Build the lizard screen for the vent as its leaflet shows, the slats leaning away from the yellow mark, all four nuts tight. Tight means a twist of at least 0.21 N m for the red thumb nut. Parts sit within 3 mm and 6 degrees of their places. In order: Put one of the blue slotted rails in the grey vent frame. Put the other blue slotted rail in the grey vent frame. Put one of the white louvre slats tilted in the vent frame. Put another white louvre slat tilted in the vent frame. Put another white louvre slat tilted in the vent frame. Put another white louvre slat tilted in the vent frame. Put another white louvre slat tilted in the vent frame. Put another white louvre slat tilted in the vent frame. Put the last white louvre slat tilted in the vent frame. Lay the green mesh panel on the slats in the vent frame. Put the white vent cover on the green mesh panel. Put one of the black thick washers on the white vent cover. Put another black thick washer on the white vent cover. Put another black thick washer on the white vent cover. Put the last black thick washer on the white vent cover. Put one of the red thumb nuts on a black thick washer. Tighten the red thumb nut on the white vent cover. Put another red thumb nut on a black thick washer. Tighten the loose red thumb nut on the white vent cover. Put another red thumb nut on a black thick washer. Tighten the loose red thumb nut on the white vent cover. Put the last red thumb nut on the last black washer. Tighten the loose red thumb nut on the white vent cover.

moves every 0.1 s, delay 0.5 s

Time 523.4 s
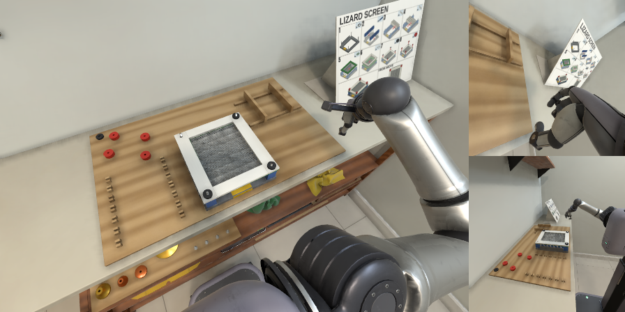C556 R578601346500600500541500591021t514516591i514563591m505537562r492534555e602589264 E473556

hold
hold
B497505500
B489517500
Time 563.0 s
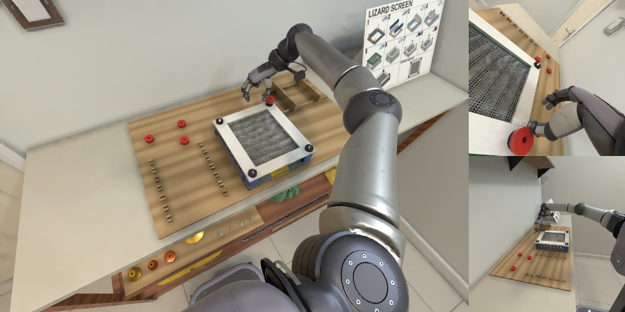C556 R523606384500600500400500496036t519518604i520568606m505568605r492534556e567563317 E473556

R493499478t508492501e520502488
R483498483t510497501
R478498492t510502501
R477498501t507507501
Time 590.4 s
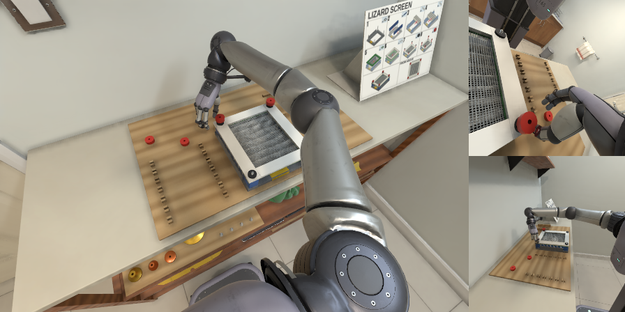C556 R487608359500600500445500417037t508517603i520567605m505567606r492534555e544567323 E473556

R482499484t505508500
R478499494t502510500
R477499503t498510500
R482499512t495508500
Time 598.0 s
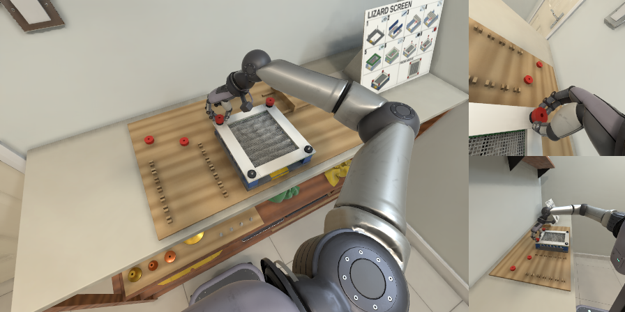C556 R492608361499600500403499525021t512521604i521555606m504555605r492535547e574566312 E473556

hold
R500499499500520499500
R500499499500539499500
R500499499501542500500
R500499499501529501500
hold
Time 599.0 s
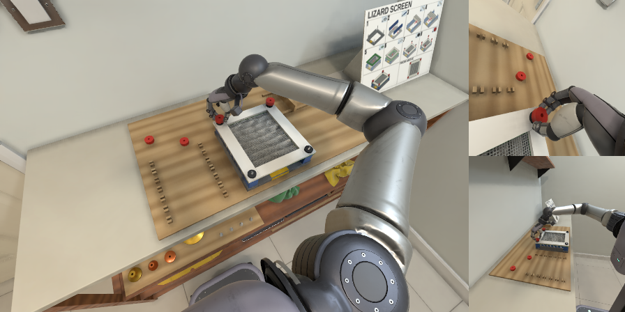C556 R492608361501600500415501552021t512521604i521555606m504555605r492536546e576564311 E473556

R499499499500521499500e498503502
R499499499500541499500
R499499499500543500500
R500499499501529501500
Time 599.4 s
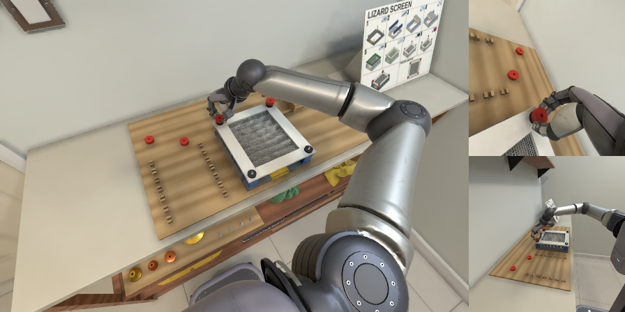C556 R492608361500600500422500562021t512521604i521555606m504555605r492536546e576564311 E473556

R500498499501514501500
Rt505520494i498488496
hold
hold
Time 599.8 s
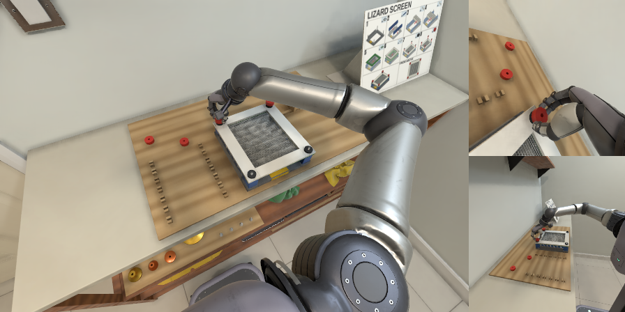C556 R492608361501600499438501579021t512521604i521555606m504555605r492536546e575564312 E473556

R499499499500523500500
R499499499500542500500
R499499499500542500500
R499499499501528500500
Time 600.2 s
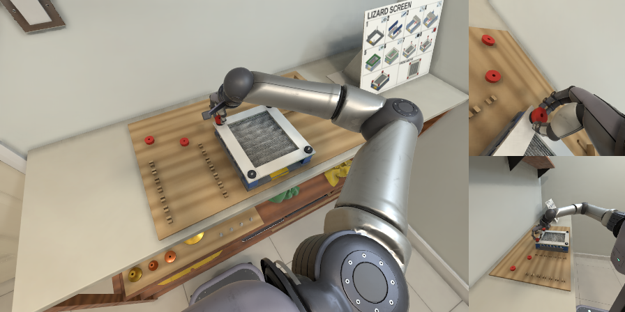C556 R492608361500600500453500588021t512521604i521555605m504555605r492536546e574564312 E473556

hold
hold
hold
hold
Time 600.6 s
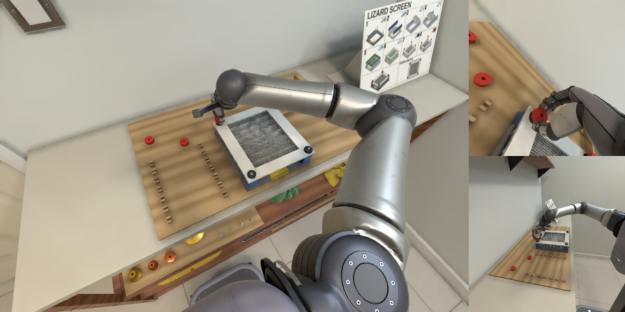C556 R492608361500600499477501597021t512521604i521555605m504554605r492536546e571563314 E473556

R499499499500523500500
R499499499500542500500e467498513
R499499499500542499500
hold
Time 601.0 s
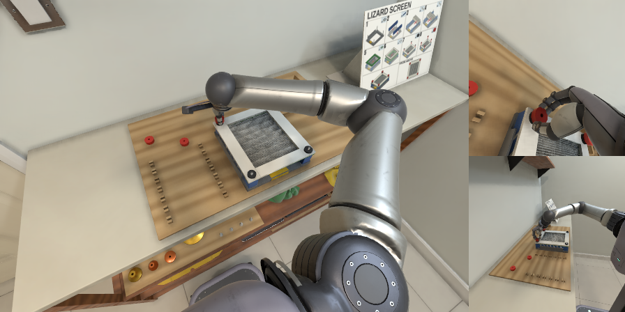C556 R492608361500600500493500600021t512521604i521555605m504554605r492536546e567562316 E473556

hold
hold
R499499499500502500500t507521493i497489496m501491496
hold
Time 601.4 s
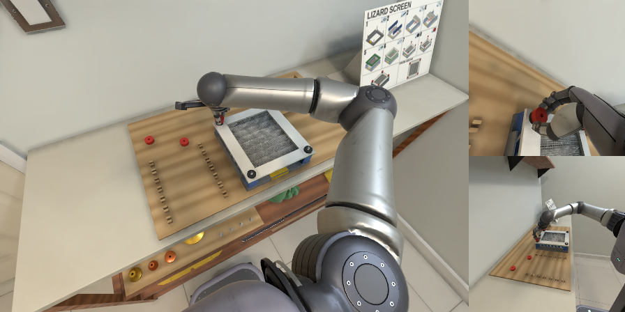C556 R492608361500600500524500597021t511521604i521555605m504555605r492536546e561561319 E473556

hold
R499499499500523500500
R499499499500542500500e466489507
R499499499501542500500
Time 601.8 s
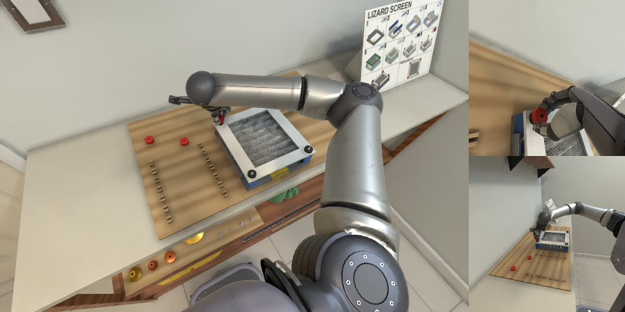C556 R492608361500600500533500594021t510521604i521555605m505555605r492536546e558561320 E473556

R499498499501528499500t508521493m499491496
hold
Rt511521494m499490496
hold
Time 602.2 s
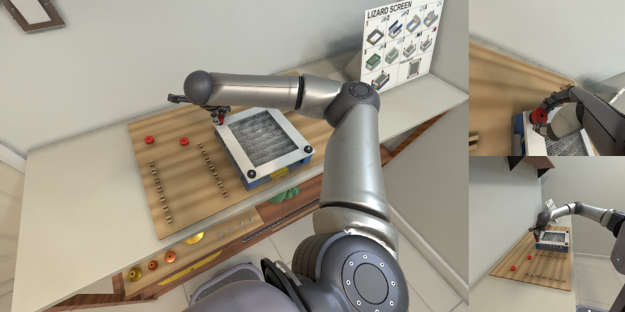C556 R492608361500600500543500590021t511521604i520555605m506555605r492536546e557561320 E473556

hold
Rt508517496i499492498m499493497
Rt502506499i499497499m500497499
Rt500499500i500501500m500501500
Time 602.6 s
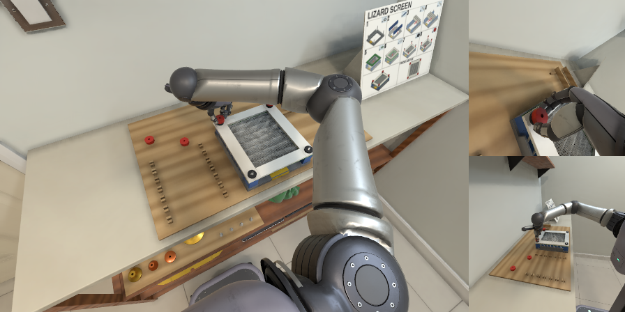C556 R492608361500600500569500573021t509521604i520554605m506555605r492536546e548558322 E473556

Rt500498500i500502500m500502500
R499499499t501497500i500503500m500503500
Rt501497500i500504500m500504500
Rt502491500i500510500m500510500r500499504
Rt502493500i500509500r500498506
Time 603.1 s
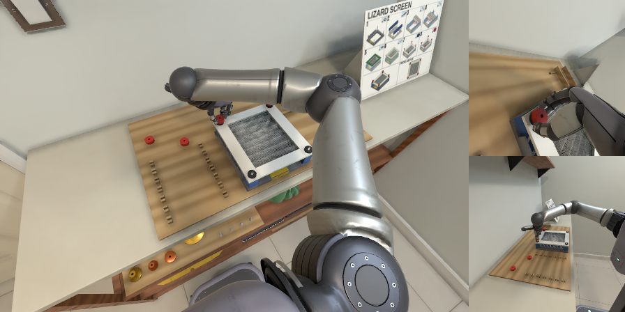C556 R492608361501600500569500573023t509520604i520555605m506556605r492536546e548558322 E473556

Rt502496500r500498507
Ri500503500
Rt501500500r500500503
hold
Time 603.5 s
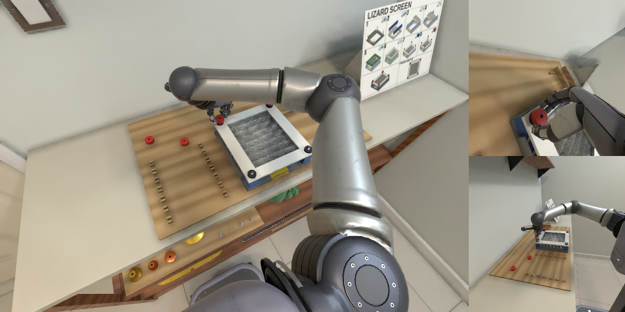C556 R492608362501600500569500572030t510516604i520559605m506560605r492536546e548558322 E473556

hold
Rr500500501
hold
hold
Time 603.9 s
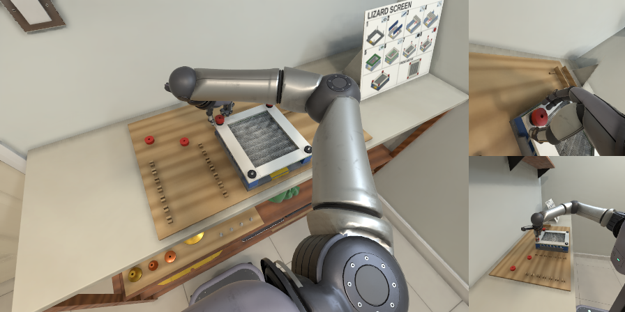C556 R492608362501600500569500572044t512511604i520567605m506567605r492534554e548558322 E473556

R498491499500499500500e500490498
R497482498500498500500e497481497
R494468498500497500500e497471494
R490458497500495500500e494463491
R481456496500489500500e490463490
R469460495500482500500
R457473494500474500500
R447485493500469500500
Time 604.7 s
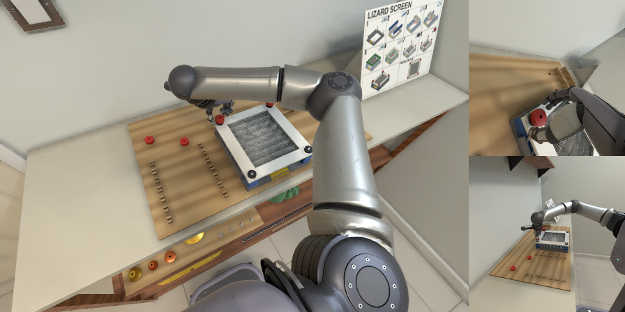C556 R492605361501600500568500573044t512511604i520568605m506567605r492534556e547554321 E473556

R442493492500465500500
R439497491500464500500e474501501
R438499490500464501500e474504501
R438500490500464501500e473506501
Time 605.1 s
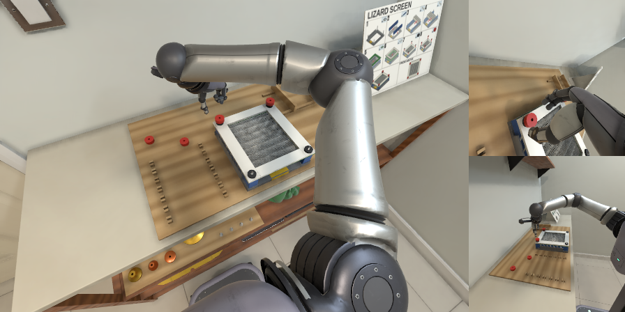C556 R487594361500600500561500579044t512511604i520568605m506567605r492534556e545545319 E473556

R438499491501463501500e473506500
R439500491501463501500e472508500
R442504491501465501500e472511500
R448511492500469501500
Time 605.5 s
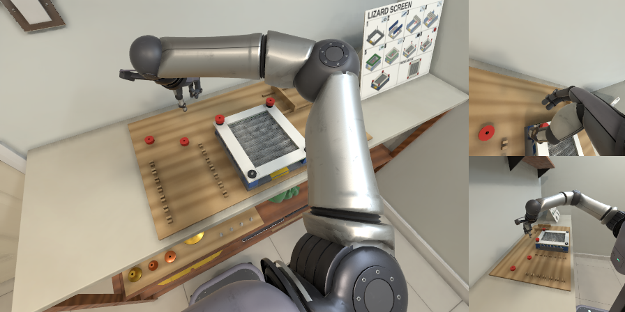C556 R470590359501600500529500596044t512511604i520568605m506567605r492534556e537542318 E473556

R460521494500477501500
R474530496500484500500
R485536497500491500500
R491538498500494500500e495520504
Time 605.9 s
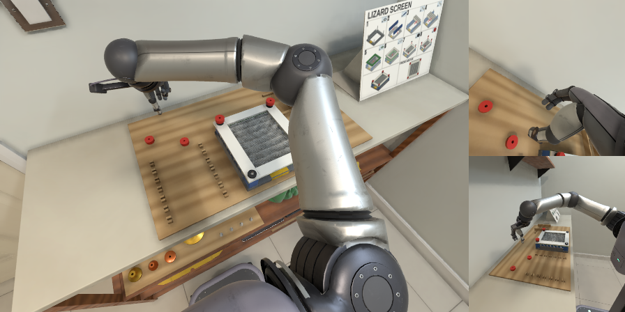C556 R448590356501600500485500599044t512511604i520568605m506567605r492534556e526545318 E473556

R494539498500496501500
R495538498
R496532498501498500500
R497525498501498500500
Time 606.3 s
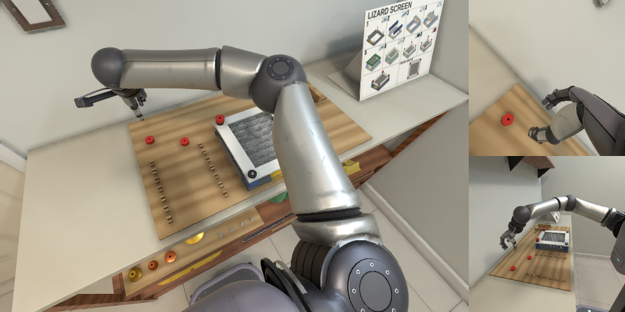C556 R437595355500600500462500592044t512511604i520568605m506567605r492534556e521548318 E473556

R498515498
hold
hold
hold
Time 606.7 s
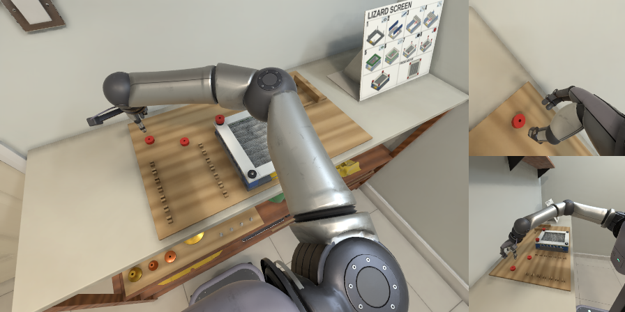C556 R434609354500600500456500590044t512511604i520568605m506567605r492534556e518556319 E473556

hold
R500508500
R500517500
R499524500
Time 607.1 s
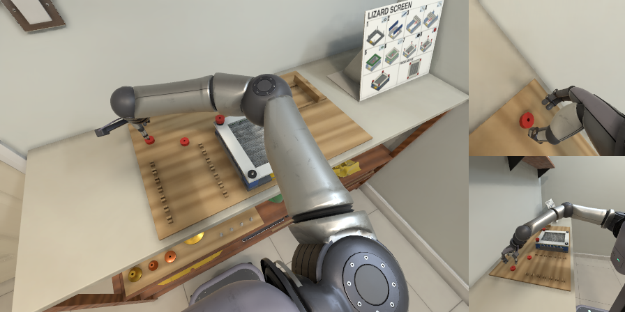C556 R434614354500600500455500589044t512511604i520568605m506567605r492534556e518557320 E473556

R499525500e496514501
R500521499e499513501
R500515499
R500509499
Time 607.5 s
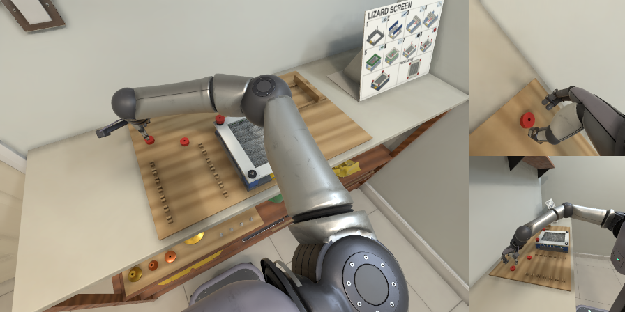C556 R434616354500600500455500589044t512511604i520568605m506567605r492534556e518557320 E473556

hold
R500501499
hold
hold
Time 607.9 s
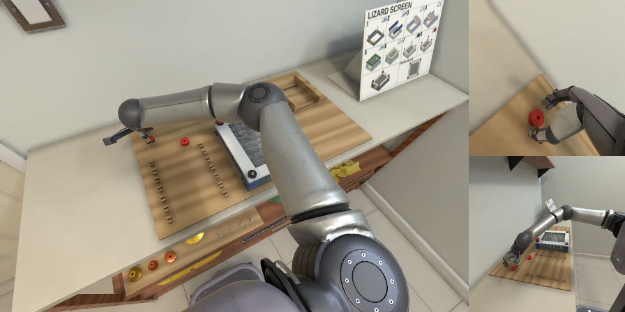C556 R433623354500600500455500589044t512511604i520568605m506567605r492534556e517561320 E473556

Rt500505500i500495500m500495500
hold
Rt500505500i500495500m500495500
Rt500504500i500495500m500495500
Rt500504500i500495500m500495500
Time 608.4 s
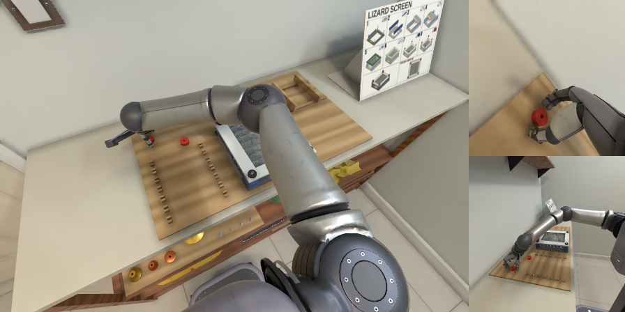C556 R433625354500600500455500589044t512511604i520568605m506567605r492534556e517562320 E473556

Rt500504500i500495500m500495500
Rt500504500i500495500m500495500
Rt500504500i500495500m500495500
Rt500499500i500495500m500501500
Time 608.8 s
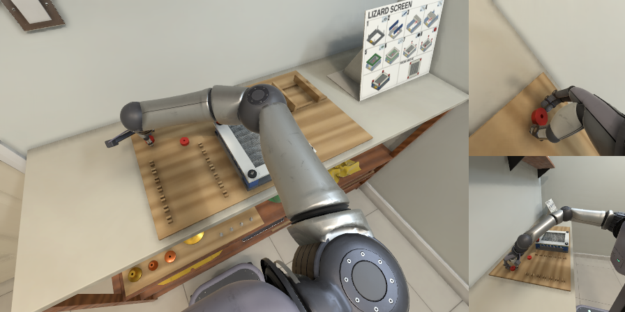C556 R433625354500600500455500589033t512516604i520562605m505561605r492534556e517562320 E473556

Rt500505499i499498499m500498499
Rt501512497i499497498m500496498r500500498
Rt502515496i499496498m500494498
R500498499t501510498i499496499m500496499r500500497
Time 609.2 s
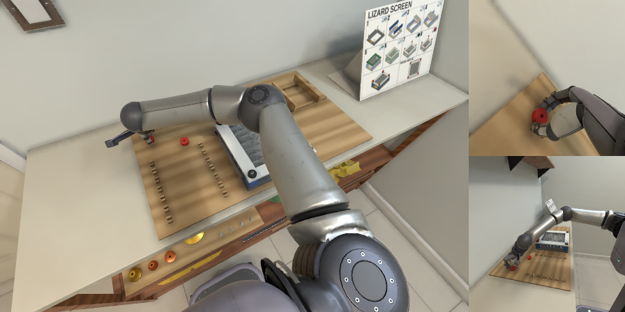C556 R433625354500600500455500589025t513519605i520557605m505557605r492534556e517562320 E473556

R500497499i499494499m499495498
R500494499t501509498r500500498
R500491499t501510498r500500498
R500485499t501511498m500495499r500500498
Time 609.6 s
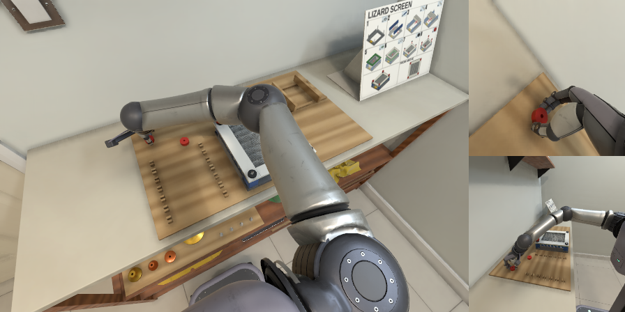C556 R433625354500600500455500589023t512520604i520556605m506556605r492534555e517562320 E473556

R500477499r500500498
R500468499r500500498
R500460498i499494498m500495498r500501498e504484499
R500455499t501512497r500501498
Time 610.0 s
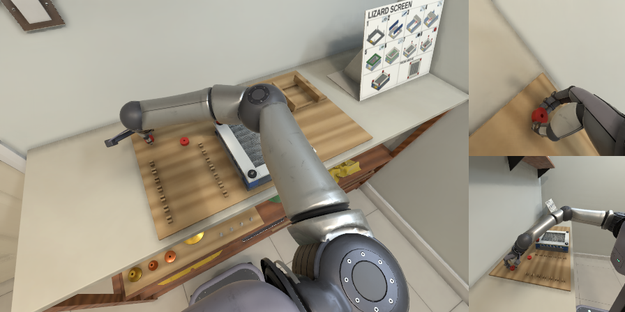C556 R433624354500600500455500589023t512520604i520556605m505555605r492534552e517561320 E473556

R500453498i499493498
R500456499m500495498r500501499
R499464499t501513497
R499475499r500501499
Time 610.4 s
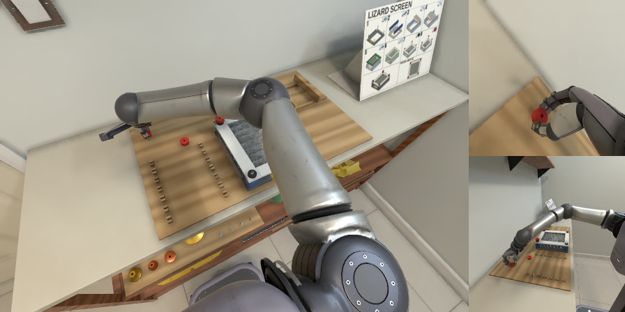C556 R434617354500600501455500589022t512520604i520556605m505555605r492534549e518559320 E473556

R499485498m500494498
hold
Rt501514496
hold
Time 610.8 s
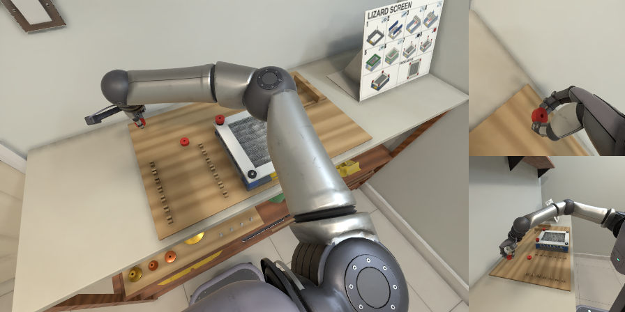C556 R434603354500600500455500589022t512520604i520556605m505555605r492535548e519553319 E473556

R500499499
hold
B496501500
B486505500
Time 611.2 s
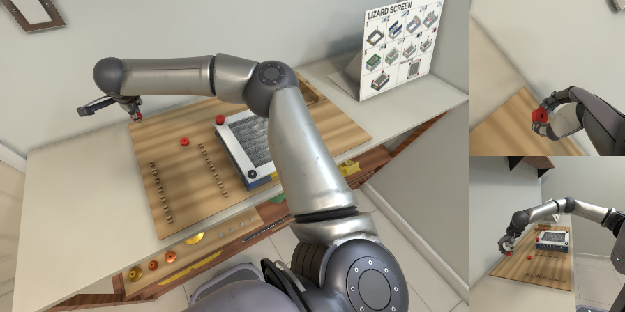C556 R433599354500600500455500589022t512521604i520556605m505555605r492536547e519550318 E473556

B471510500
B458514500
B449517500
B445519501
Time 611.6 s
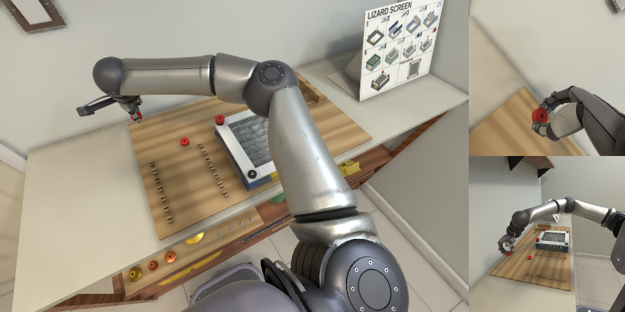C556 R433599354500600500455500589022t512521604i520556605m505555605r492536547e519550318 E473556

B447518501
B455515500
B466511500
B481506500
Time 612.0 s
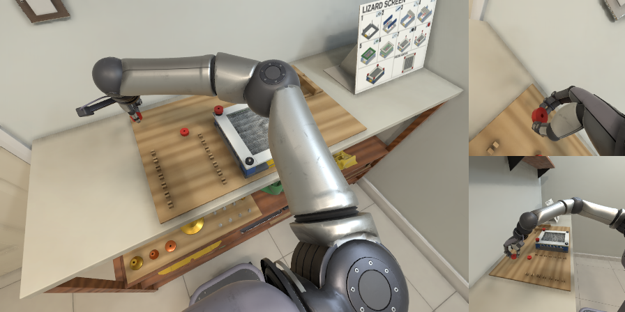C556 R434598354500600500455500589022t512521604i520556605m505555605r492536547e519550320 E473556

hold
R499502504499500500500
hold
hold
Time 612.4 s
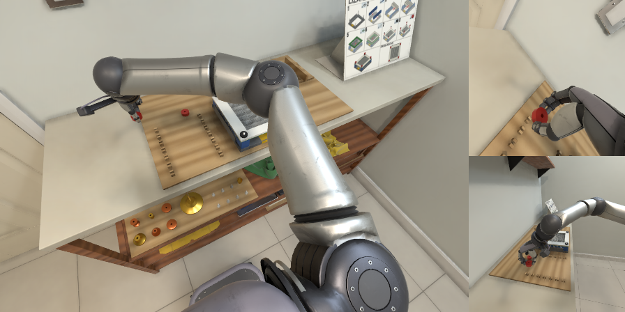C556 R433598355500600501455499589022t512521604i520556605m505555605r492536547e518550322 E473556

hold
hold
hold
hold
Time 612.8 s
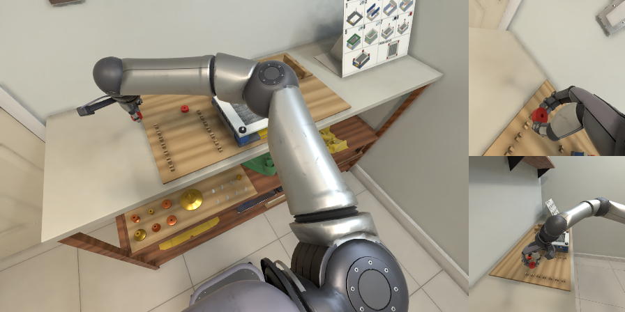C556 R433599354500600500455500589022t512521604i520556605m505555605r492536547e519550318 E473556

R508499499500495500500
R518499498500489500500
R534499498500479500500
R547499498500471500500
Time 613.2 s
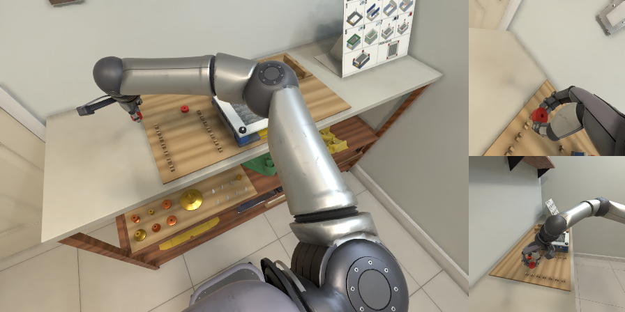C556 R433599354500600500455500589022t512521604i520556605m505555605r492536547e519550318 E473556

R556500498500466500500e572511506
R559500497500464500500e572517502
R560500497500463500500
R560499497500463500500
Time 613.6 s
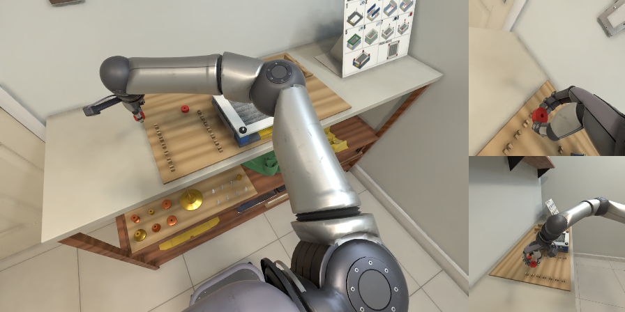C556 R438599354500600500447500585022t512521604i520556605m505555605r492536547e525550320 E473556

R560499497500463500500
R560500497500463500500
R560499498500462500500
R560500498499462500500
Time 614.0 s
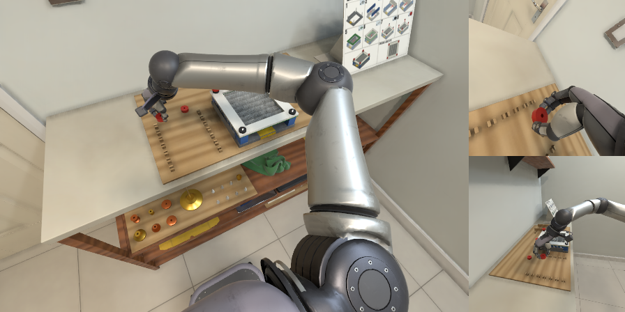C556 R453599354500600500422500563022t512521604i520556605m505555605r492536547e542552321 E473556

R560499498499462500500e530516487
R559500498499462500500
R559500497499462500500
R557501497499463500500
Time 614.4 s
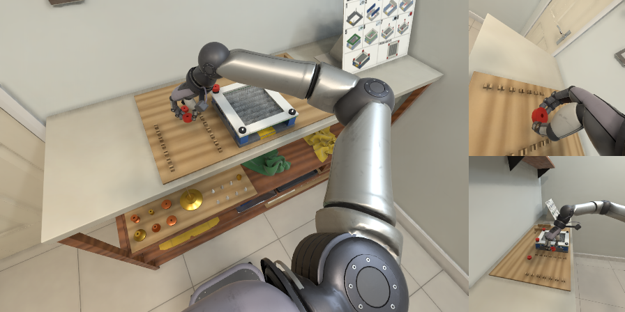C556 R472599354500600501404500527022t512521604i520556605m505555605r492536547e561558318 E473556

R549507498499469500500
R538513498499476500500
R525516499499484500500
R515515499500490500500
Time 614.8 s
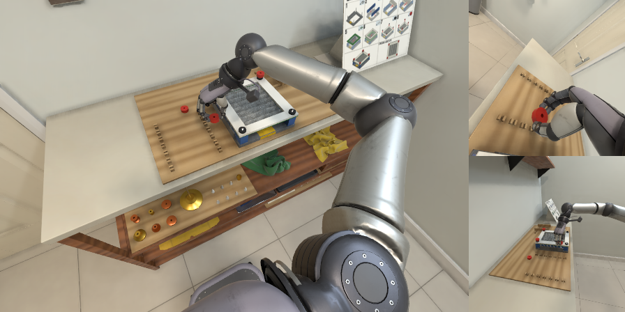C556 R491599353500600501401500487022t512521604i520556605m505555605r492536547e571563314 E473556

hold
R503504499500498499500
hold
hold
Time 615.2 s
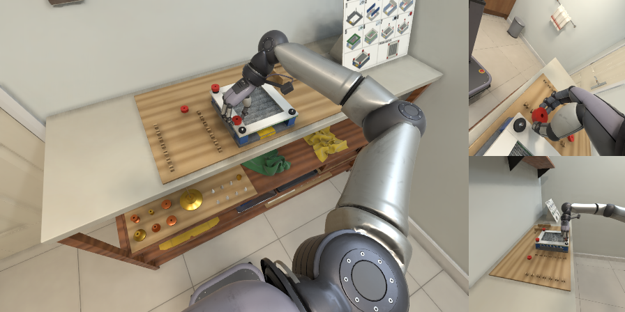C556 R506602353500600500410500455022t512521604i520556605m505555605r492536547e575565312 E473556

hold
R500502499
R500504499
R500506499
